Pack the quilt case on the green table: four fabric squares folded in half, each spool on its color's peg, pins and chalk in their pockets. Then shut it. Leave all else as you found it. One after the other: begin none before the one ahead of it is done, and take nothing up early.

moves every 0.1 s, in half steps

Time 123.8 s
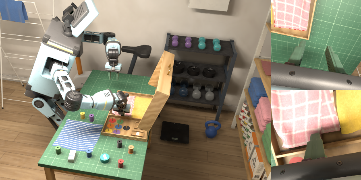C535 R492814623506594533599500484000e421745571 L471780684500600500401500517046e458732760

R514502497
R514502497
R514502497
R515502499
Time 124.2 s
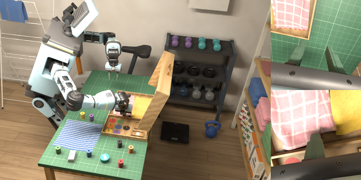C535 R495814622506594533599500484000e423746572 L471780684500600500401500517046e458732760

R515502499
R513502498
R513502498
R514502497
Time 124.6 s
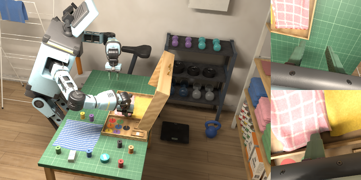C535 R498814622505594533599500484000e425746574 L471780684500600500401500517046e458732760

R515502499
R515502499
R515502499
R513502500
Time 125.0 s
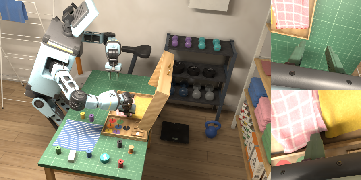C535 R501814622505594533599500484000e427747575 L471780684500600500401500517046e458732760

R509502500
hold
hold
hold
R500492500
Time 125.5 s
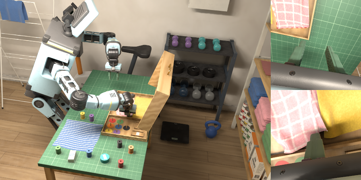C535 R502814622505594533599500484000e428747576 L471780684500600500401500517046e458732760

R500480500
R502472499
R499470498500500500528
R490464494492500502500
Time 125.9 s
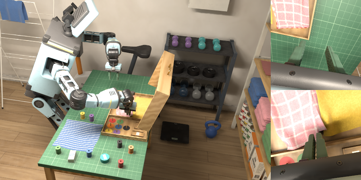C535 R501808622505594532599500484012e427745575 L471780684500600500401500517046e458732760

R481456489481500502540
R479450488478500504536
R478450486478500504540e501474497
R480450485478500504535e501472497
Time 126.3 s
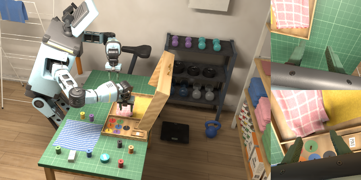C535 R497796619503599516599499484070e426740574 L471779684500600500401500517046e458732760

R480450485478500504540
R478450486478500504533
R480454487479500503500
R488472493487500502500
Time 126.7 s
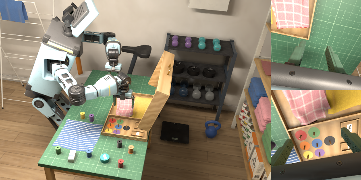C535 R493786616501600500599499484110e427736573 L471780684500600500401500517046e458732760

hold
R500500500499500503500
hold
hold
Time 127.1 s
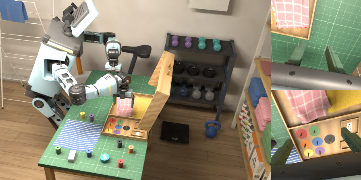C535 R492786616500600499599500484110e427736574 L471780684500600500401500517046e458732760

R505516506512500497480
R511530513524500495460
R511536514529500495500
R511534514529500495465
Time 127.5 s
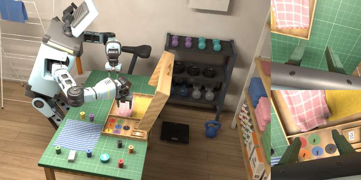C535 R494792618503599516599500484064e425738572 L471780684500600500401500517046e458732760

R511534514529500495500
R511532514529500495473
R511532514529500495500
R509534514527500496500
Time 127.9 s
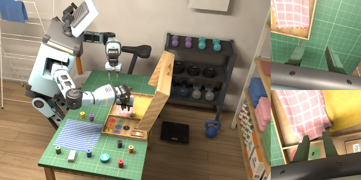C535 R497799621506594535599500484030e422741571 L471780684500600500401500517046e458732760

R505538506516500497500
R504542498
R503544496
R501544497e507508505
